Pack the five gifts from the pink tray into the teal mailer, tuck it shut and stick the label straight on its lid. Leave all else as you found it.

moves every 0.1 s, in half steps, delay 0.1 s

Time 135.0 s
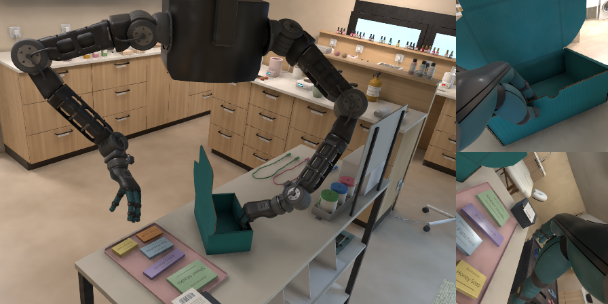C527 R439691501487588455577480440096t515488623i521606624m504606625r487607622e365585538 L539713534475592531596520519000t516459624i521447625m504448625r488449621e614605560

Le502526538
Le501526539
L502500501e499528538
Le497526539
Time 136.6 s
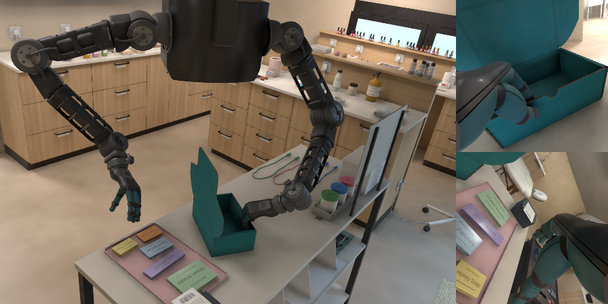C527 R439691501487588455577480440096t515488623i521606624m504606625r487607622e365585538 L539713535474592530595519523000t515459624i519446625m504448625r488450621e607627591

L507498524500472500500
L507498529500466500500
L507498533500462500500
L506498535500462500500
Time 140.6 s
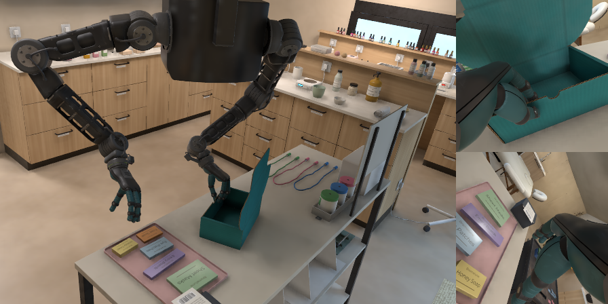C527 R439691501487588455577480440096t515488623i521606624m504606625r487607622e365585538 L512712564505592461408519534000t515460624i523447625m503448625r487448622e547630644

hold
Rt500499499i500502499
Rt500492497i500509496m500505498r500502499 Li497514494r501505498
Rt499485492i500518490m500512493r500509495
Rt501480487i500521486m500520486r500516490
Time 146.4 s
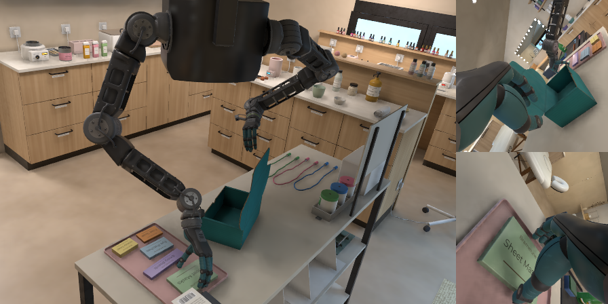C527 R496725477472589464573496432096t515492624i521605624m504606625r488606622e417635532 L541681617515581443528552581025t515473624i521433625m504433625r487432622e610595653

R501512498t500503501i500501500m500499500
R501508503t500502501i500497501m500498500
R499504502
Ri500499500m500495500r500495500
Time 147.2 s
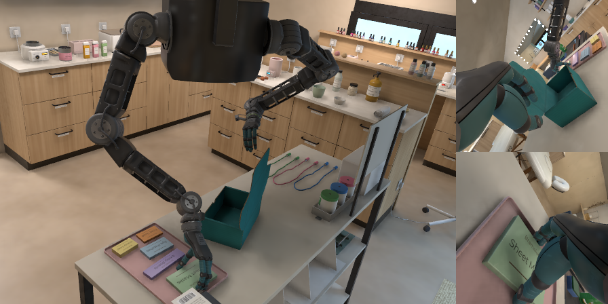C527 R497727477472589464574496432096t513489623i520601626m504598625r488598622e418635531 L541681617515581443528552581025t515473624i521433625m504433625r487432622e610595653

Rt502524504i500493502m500496500
R497502501t502525504i500491502m500495500
R498494499t502523503i500490502m500494500
R498484499t503521503m500492501
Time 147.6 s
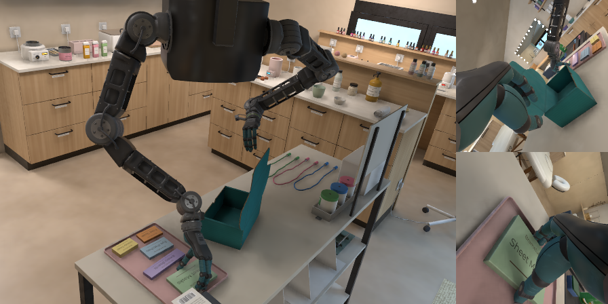C527 R496727477472589465574496432092t513494625i521601626m504599625r488597622e418635531 L541681617515581443528552581025t515473624i521433625m504433625r487432622e610595653

R501468498i500488503
R503452506500498500500t501518501i499484503m500495500r500498500
R507436533500494500500
R511426563500490500500t499517501
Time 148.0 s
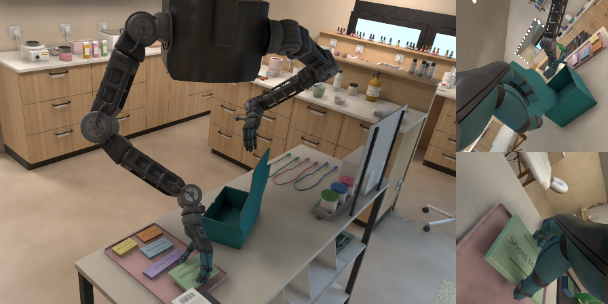C527 R497719478472589464574496433087t515497625i521602625m504596626r488596622e414633531 L541681617515581443528552581025t515473624i521433625m504433625r487432622e610595653

R514424578500486500500e459486505
R514424578500486500500e467486502
R516426575500488500500
R518434579502486501500
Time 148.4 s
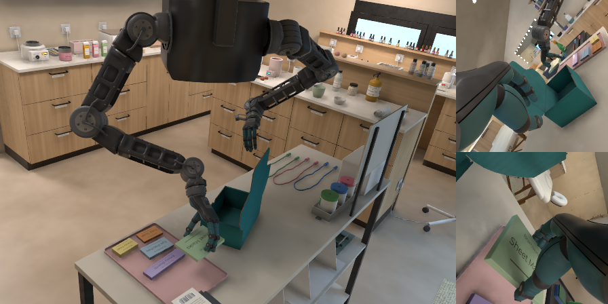C527 R500702494476589462580496440087t513496625i521601626m504595625r488595622e406630532 L541681617515581443528552581025t515473624i521433625m504433625r487432622e610595653

R524450581502486501500
R527468583499488502500
R537488586499488502500
R545506593500486500500e531524526
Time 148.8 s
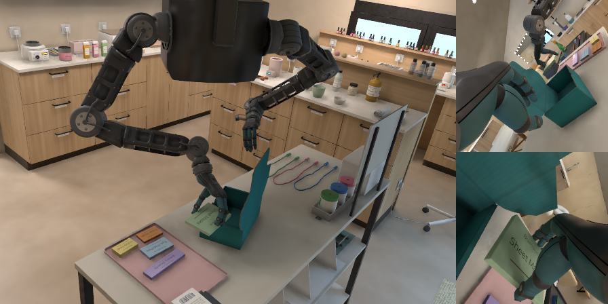C527 R505693512480589460586496449087t513496625i521601626m504595625r488595622e404631536 L541681617515581443528552581025t515473624i521433625m504433625r487432622e610595653

R546518594500486500500e537526527
R546524594500486500500e541526534
R548526595500486500500e543526538
R546524591502488501500e543522538
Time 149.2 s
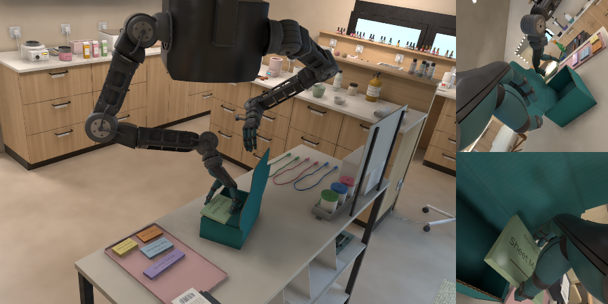C527 R516697532484589458591496458087t513496625i521601626m504595625r488595622e412637542 L541681617515581443528552581025t515473624i521433625m504433625r487432622e610595653

R536520575502490501500e535516531
R525514550501492498500e525510521
R512508525
hold
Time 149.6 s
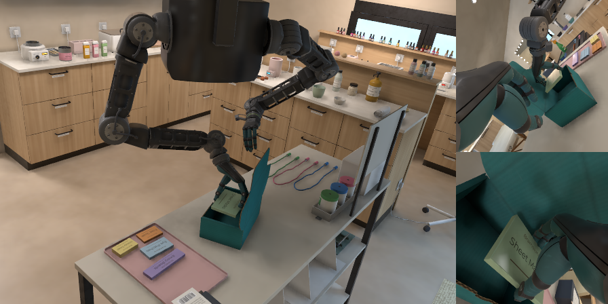C527 R523700546487589457593496464087t513496625i521601626m504595625r488595622e420641549 L541681617515581443528552581025t515473624i521433625m504433625r487432622e610595653

hold
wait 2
R507504513500498500500
R513512523
R510536519500498500500
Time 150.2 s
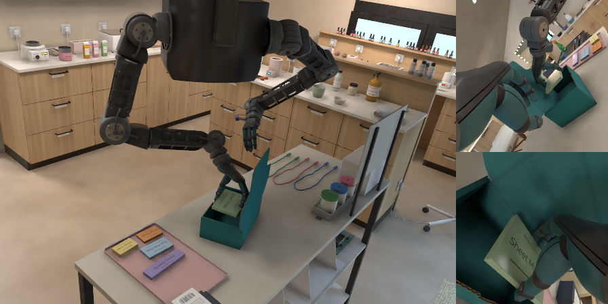C527 R524701547487589457593496465087t513496625i521601626m504595625r488595622e421641550 L541681617515581443528552581025t515473624i521433625m504433625r487432622e610595653

R506560506
R504574497
R505574498e526504503
R504568500e527504501
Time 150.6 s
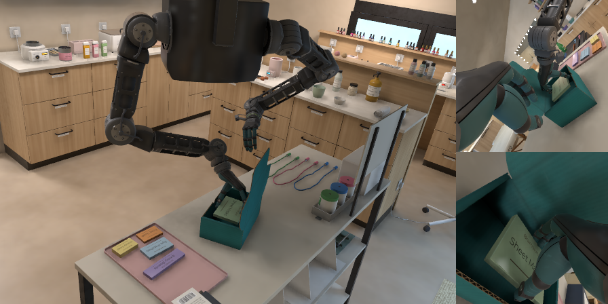C527 R525712549488589456594496465087t513496625i521601626m504595625r488595622e425642552 L541681617515581443528552581025t515473624i521433625m504433625r487432622e610595653

R504562497
R500548500
R500530500t501514501i499489502m501497500
R500516500t500505501i500496501m500499500
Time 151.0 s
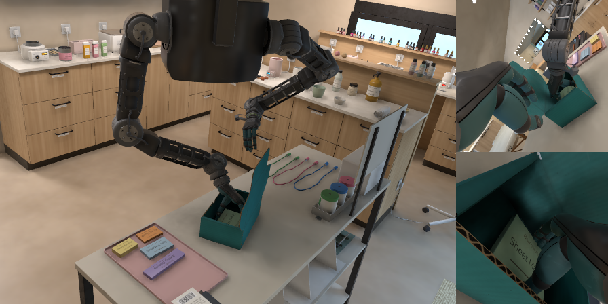C527 R526725549488589456594496465087t513496625i521601626m504595625r488595622e430643553 L541681617515581443528552581025t515473624i521433625m504433625r487432622e610595653

Rt500500501i501502500m501502501r500501500
Rt500498500i501504499m501504501r500504500
Rt501497500i501505499m501507501r500506500
Rt502496499i500505498m502511500r500510500
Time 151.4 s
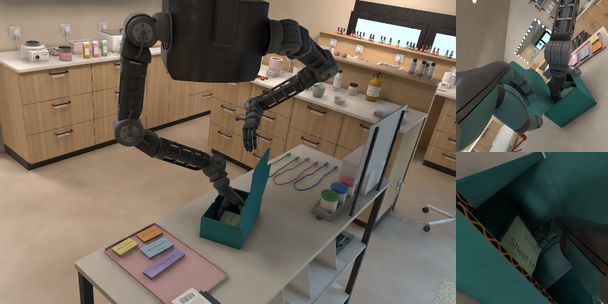C527 R527726549489589456594494466091t513493624i521603625m502595625r488596622e431643554 L541681617515581443528552581025t515473624i521433625m504433625r487432622e610595653

Rt503495499i500501500m502513501r500507500
Rt503495499m503514500
Rt504496499m501504500r500501500
Rm500498500
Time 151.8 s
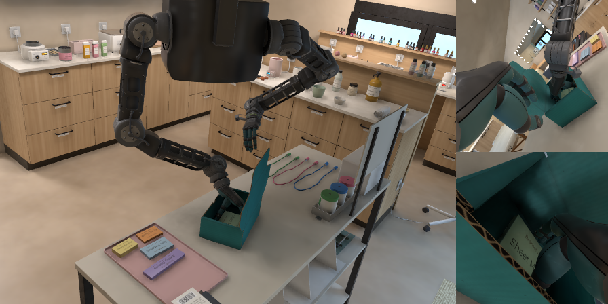C527 R527727549488589456594495466096t513489623i521605624m504608625r488605622e431643554 L541681617515581443529552581025t515473624i521433625m504433625r487432622e610595653

Rm499497500
Rt502504502i500498501m499497501
Rt502511503i500495502m500496501
Rt502516504i500492503m500495501
Rt502512503i500493502r500494500
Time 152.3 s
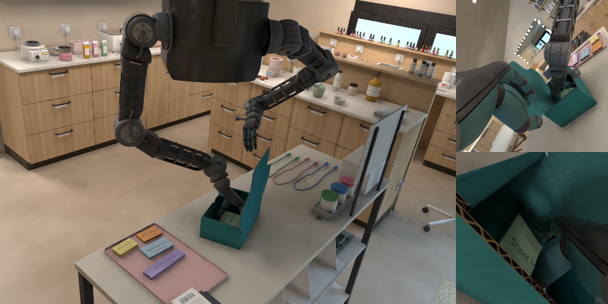C527 R527727549488589457594496465096t513490624i521605625m504605626r488606622e431643554 L541681617515581443528552581025t515473624i521433625m504433625r487432622e610595653

R498500499t502507502i500495502m500497500r500492500
R498490499t502504501i500497501m500499499
R497472501t502503501
R497438501t501498500i500501500m500502500
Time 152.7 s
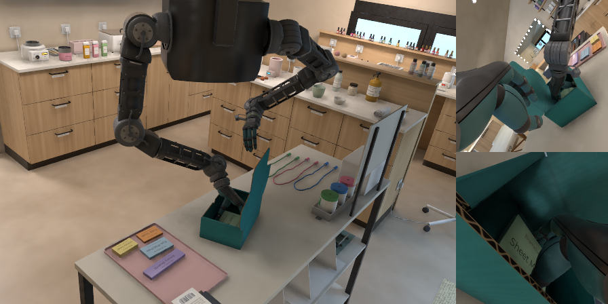C527 R526726549488589457594496465094t514493624i521603625m504601626r488599622e431643554 L541681617515581443528552581025t515473624i521433625m504433625r487432622e610595653

R493412501t501500500i500499500m500501500r500499500e467494486
R489402499t500507501i500496501m500498500e466492483
R486410492t500504500i500499500m500496500r500496500
R489446491t500510500i500495499m500488500r500488500
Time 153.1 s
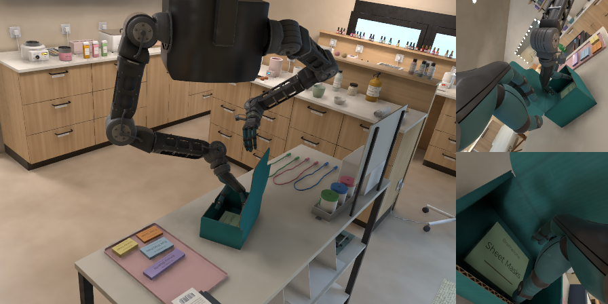C527 R525710549488589457594496465090t515495625i521598627m504602625r488598622e424642551 L541681617515581443528552581025t515473624i521433625m504433625r487432622e610595653

R496484495499502502500t500508499m500488500r500488500
R501500498t500509499i500495498m500488500r500490500
Rt500508500i500493499m500495500
Rt500504500i500490500m500495500
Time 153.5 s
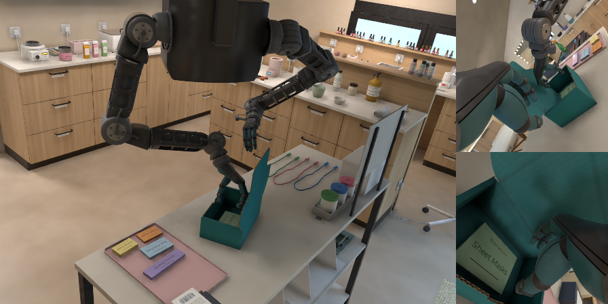C527 R524703548487589457593496465069t515506625i521592626m504588625r488585622e421641551 L541681617515581443529552581025t515473624i521433625m504433625r487432622e610595653

R500500500t500503500i500495500m500496500
Rt500499500i500501500m500499500
Rt500508500i500497500m500498500
R493498492t500503500i500498500
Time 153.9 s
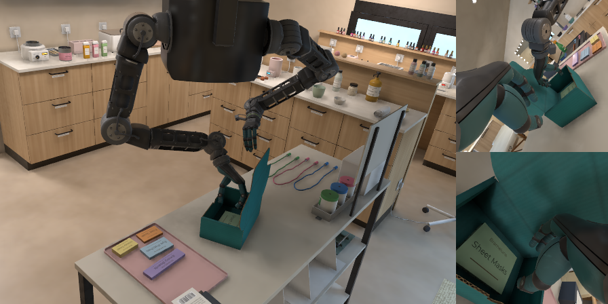C527 R524703548487589457593496465058t515511625i521585626m504583626r488583622e421641551 L541681617515581443528552581025t515473624i521433625m504433625r487432622e610595653

R480494475500504500500t500510499i500493499m500496499
R462490454500506500500t500496500i500499500m500499500
R445484433501508498500i500501500m500501500
R434482420499510497500t500494500
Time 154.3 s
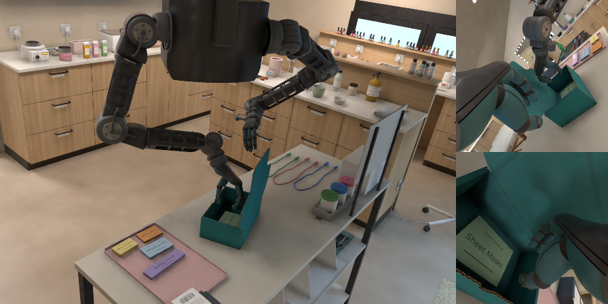C527 R519702543486589457593496462048t515517624i521580625m504581625r488583622e417640548 L541681617515581443528552581025t515473624i521433625m504433625r487432622e610595653

R430482416498510499500e435464460
R432484417498510499500e441460458
R433486415499512497500
R434496420501512498500
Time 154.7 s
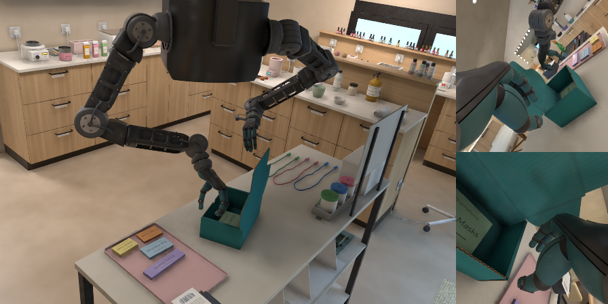C527 R504698526484589458590495456056t515511624i521582625m504582625r488583622e403632540 L541681617515581443528552581025t515473624i521433625m504433625r487432622e610595653

R437512424500510500500
R439530425498510499500
R439546428498512499500
R443558430501512498500e487484486
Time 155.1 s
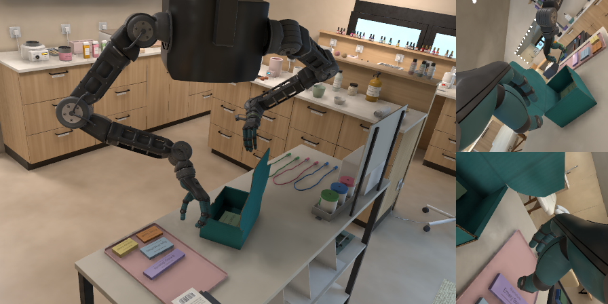C527 R490700509482590459586494449056t515511624i521582625m504582625r488583622e393624536 L541681617515581443528552581025t515473624i521433625m504433625r487432622e610595653

R445562431501510498500e492488486
R448556437498508499500e498494492
R459546455498508499500
R473528469
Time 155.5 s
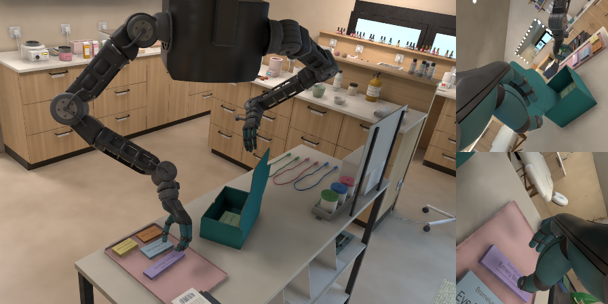C527 R478713494480590461581493442056t515511624i521582625m504582625r488583622e391622534 L541681617515581443528552581025t515473624i521433625m504433625r487432622e610595653

R490512485
R497502496
hold
hold
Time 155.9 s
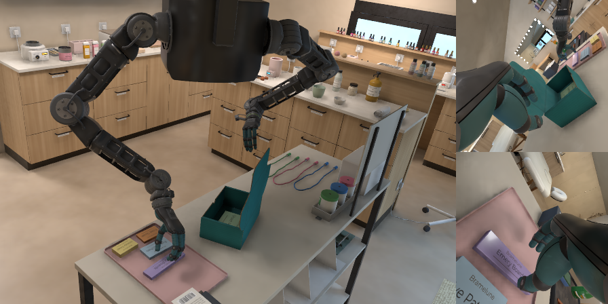C527 R475717490479590461580493441056t515511624i521582625m504582625r488583622e391622534 L541681617515581443528552581025t515473624i521433625m504433625r487432622e610595653

R496520495t500501500i500499500m500499500r500499500
R495540493
R496542495
R498532499r500498500
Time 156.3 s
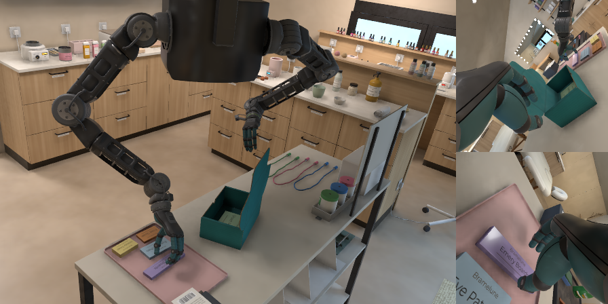C527 R474721490479590461580493441055t515512624i521582625m504582625r488582622e393623534 L541681617515581443528552581025t515473624i521433625m504433625r487432622e610595653

R500524500t500506500i500497500m500498500
R500518500t500505500i500495500m500495500r500495500
R500514500t500505500i500495500m500495500r500495500
R498514499t502500500i500499500m500498500
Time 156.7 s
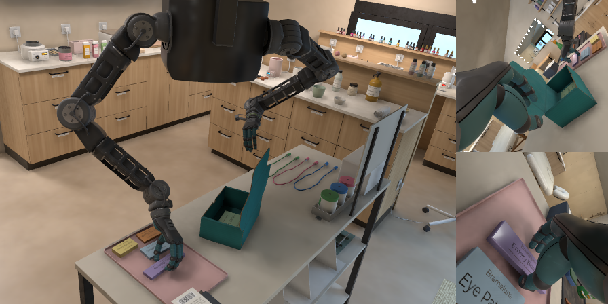C527 R474726489479589461580493441050t513515624i521579625m504580625r488580622e395626536 L541681617515581443528552581025t515473624i521433625m504433625r487432622e610595653

Rt503506500i500498500m500499500r500495500
Rt505514499i500494499m500498499
Rt505522497i500490499m500495499
Rt505522496i500489498m500495499r500498500
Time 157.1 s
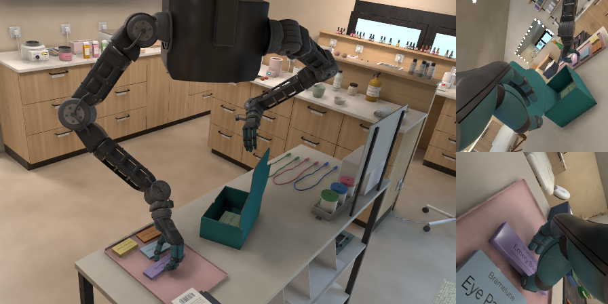C527 R474727490479590461580493441045t511516624i520576625m504576625r488574622e396626536 L541681617515581443528552581025t515473624i521433625m504433625r487432622e610595653

R495506502t505517496i500489498m500494499r500497500
R495498502i500488498r500496500
R497484501t504515497i500487498m500494499
R499464502t503512498i500488498m500496499
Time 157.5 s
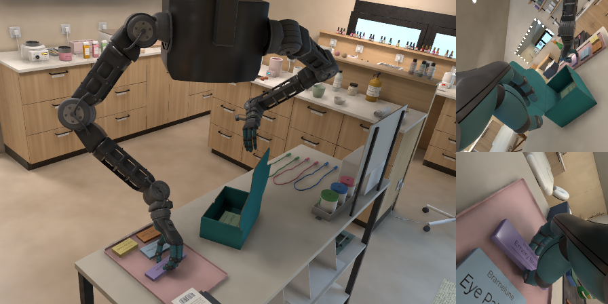C527 R474727489479589460580492441034t513525623i521574625m504573624r488570622e395626536 L541681617515581443528552581025t515473624i521433625m504433625r487432622e610595653

R511444513t501510498i500490498m500499500e477478487
R532430538500494500500
R549424557500490500500t501512497
R553422566500490500500t501510498
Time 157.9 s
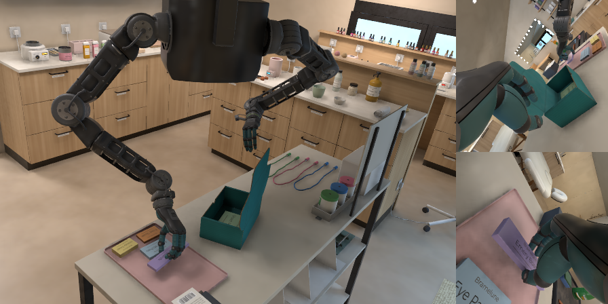C527 R477716493480590460581493442034t513524624i521574625m504572624r488569622e391622534 L541681617515581443528552581025t515473624i521433625m504433625r487432622e610595653

R553424566500490500500t501512497i499489498
R553426566500490500500t502514497i499488498m500498500
R555438567500490500500t501512498i499489498e517514502
R558456569500490500500t501510498i499490498m500499500
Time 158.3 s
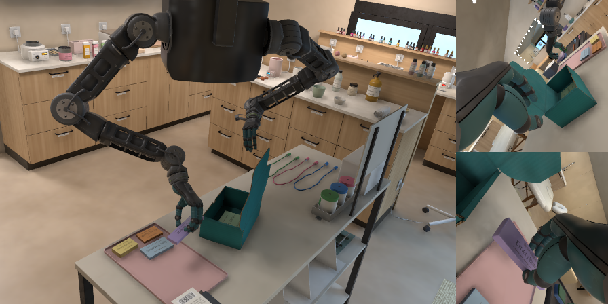C527 R488699507483590459585492448034t512524623i521574625m504572624r488569622e391622536 L541681617515581443528552581025t515473624i521433625m504433625r487432622e610595653

R562476573500490500500
R567496582502490501500
R568512583500488500500
R570522584500488500500e563542530
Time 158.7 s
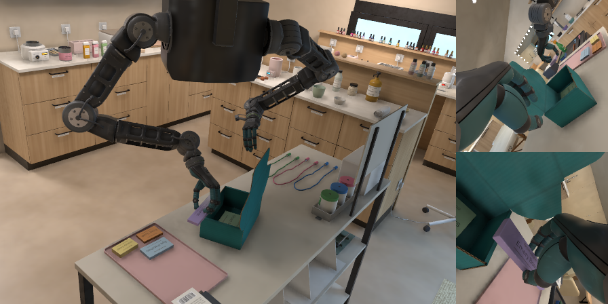C527 R502693523486590458589493455034t512524624i521574625m504572625r488569622e399630539 L541681617515581443528552581025t515473624i521433625m504433625r487432622e610595653

R570524584500490500500e569540531
R572524585500490500500e571536537
R562520578500490500500m501499500
R548516558
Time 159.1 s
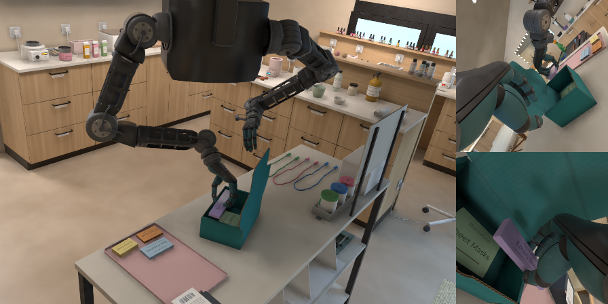C527 R518698541489590457592493462034t512524624i521574625m504572625r488569622e413638547 L541681617515581443528552581025t515473624i521433625m504433625r487432622e610595653

R529510534500496500500
R512504516
hold
R498500499503500499500
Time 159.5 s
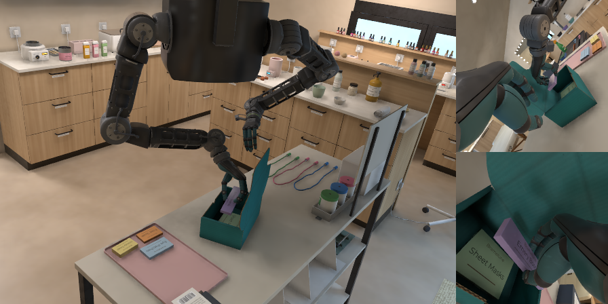C527 R525700550491589456594493465034t512524624i521574625m505572625r488569622e420641551 L541681617515581443528552581025t515473624i521433625m504433625r487432622e610595653

hold
hold
R501518498
R504538497
